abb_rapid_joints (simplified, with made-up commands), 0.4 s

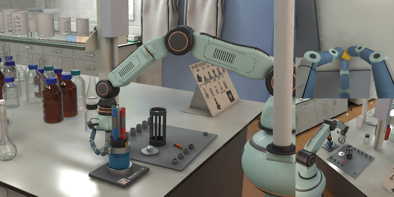R joints -16 61 65 15 48 35, 598 235 833, -3 22 -98, 87 -47 -13, 12, tips 0 -12 146, 13 7 146, -13 7 146. Torso joints 313. Base. Camera -303 1311 1446, 52 -81 -27, -84 -54 1
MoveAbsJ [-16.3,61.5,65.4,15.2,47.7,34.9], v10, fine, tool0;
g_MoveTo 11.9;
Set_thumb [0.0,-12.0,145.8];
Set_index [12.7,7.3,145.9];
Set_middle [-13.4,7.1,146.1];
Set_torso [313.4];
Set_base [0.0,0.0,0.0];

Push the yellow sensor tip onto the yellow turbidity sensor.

MoveAbsJ [-13.7,62.3,65.5,27.3,47.9,34.6], v150, fine, tool0;
g_MoveTo 0.0;
Set_thumb [0.0,-7.1,143.7];
Set_index [4.0,3.8,141.9];
Set_middle [-4.4,4.1,142.1];
Set_base [0.0,-0.1,0.0];
